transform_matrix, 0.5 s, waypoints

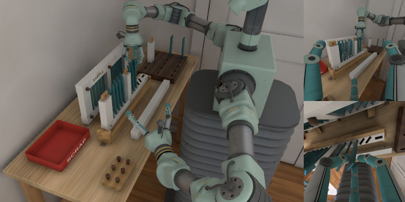R 501 -150 187, -8 12 -99, -78 -63 -1, 19, tips 0 -19 146, 14 9 145, -14 9 145. L 321 236 196, 56 -83 6, -74 -46 50, 142, tips 0 82 147, 71 -41 147, -71 -41 147. Base. Camera 124 945 847, 20 -76 -61, -96 -27 2
right matrix: 0.620 -0.780 -0.079 0.501 -0.771 -0.625 0.119 -0.150 -0.143 -0.013 -0.990 0.187; gripper: 0.019; thumb: 0.000 -0.019 0.146; index: 0.014 0.009 0.145; middle: -0.014 0.009 0.145
left matrix: 0.388 -0.736 0.555 0.321 0.321 -0.457 -0.830 0.236 0.864 0.500 0.060 0.196; gripper: 0.142; thumb: 0.000 0.082 0.147; index: 0.071 -0.041 0.147; middle: -0.071 -0.041 0.147
base: 0.000 0.000 0.000

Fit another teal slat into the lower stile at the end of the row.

right matrix: 0.621 -0.780 -0.079 0.502 -0.771 -0.625 0.119 -0.151 -0.143 -0.013 -0.990 0.211; gripper: 0.023; index: 0.017 0.010 0.146; middle: -0.017 0.010 0.146
left matrix: 0.388 -0.736 0.555 0.321 0.320 -0.457 -0.830 0.235 0.864 0.500 0.058 0.197
